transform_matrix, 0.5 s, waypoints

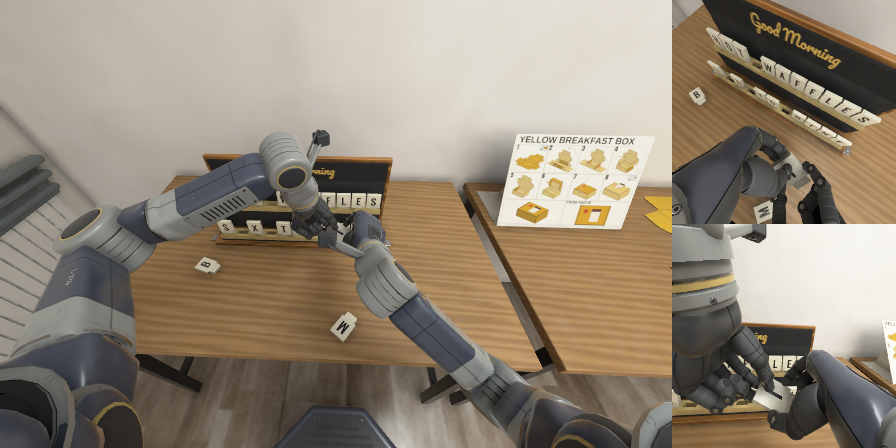R 491 4 990, 48 46 -75, 87 -37 33, 23, tips 16 20 124, 16 71 125, 7 45 63, -11 43 56, -22 42 51. L 493 24 1005, 0 -67 -75, -49 -65 58, 4, tips 18 -51 120, 22 -70 126, 4 -69 127, -10 -40 67, -21 -39 59. Base. Camera 114 4 1417, 69 3 -72, 4 -100 0
right matrix: 0.127 0.870 0.477 0.491 0.811 -0.368 0.456 0.004 0.572 0.329 -0.752 0.990; gripper: 0.023; thumb: 0.016 0.020 0.124; index: 0.016 0.071 0.125; middle: 0.007 0.045 0.063; ring: -0.011 0.043 0.056; little: -0.022 0.042 0.051
left matrix: 0.870 -0.493 -0.005 0.493 -0.371 -0.648 -0.665 0.024 0.325 0.581 -0.746 1.005; gripper: 0.004; thumb: 0.018 -0.051 0.120; index: 0.022 -0.070 0.126; middle: 0.004 -0.069 0.127; ring: -0.010 -0.040 0.067; little: -0.021 -0.039 0.059
base: 0.000 0.000 0.000

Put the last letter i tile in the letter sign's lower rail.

right matrix: 0.127 0.870 0.477 0.491 0.810 -0.369 0.456 0.003 0.572 0.328 -0.752 0.993; gripper: 0.029; thumb: 0.016 0.015 0.124; index: 0.015 0.075 0.125; middle: 0.007 0.044 0.063; little: -0.021 0.041 0.052
left matrix: 0.870 -0.493 -0.004 0.494 -0.370 -0.648 -0.666 0.025 0.326 0.581 -0.746 1.007; gripper: 0.000; thumb: 0.014 -0.051 0.120; index: 0.021 -0.061 0.123; middle: 0.005 -0.064 0.122; ring: -0.010 -0.041 0.066
